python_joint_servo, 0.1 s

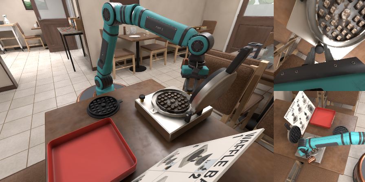R joints -20 20 86 0 74 -122, 801 268 852, 0 0 -100, -62 -79 0, 28. Camera 1151 -236 1200, -74 40 -54, 49 87 -2
arm.servo_j([-0.347, 0.341, 1.503, 0.001, 1.289, -2.129])
arm.gripper.move(0.028)

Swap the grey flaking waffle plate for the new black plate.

arm.servo_j([-0.347, 0.341, 1.497, 0.003, 1.298, -2.705])
arm.gripper.move(0.020)
